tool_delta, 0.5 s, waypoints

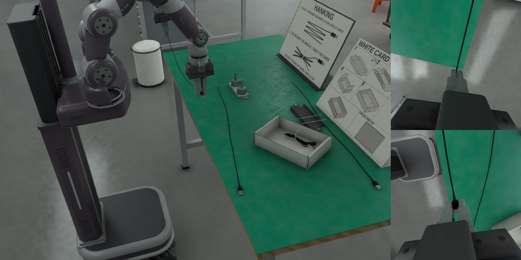R -28 709 1288, 0 100 0, 96 0 28, 14. L -202 705 1942, 7 99 11, -96 9 -26, 2. Base. Camera 838, -4 56 82, 100 7 0

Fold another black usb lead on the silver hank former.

R500499500500500500486 L500501499500500500498 B501500500
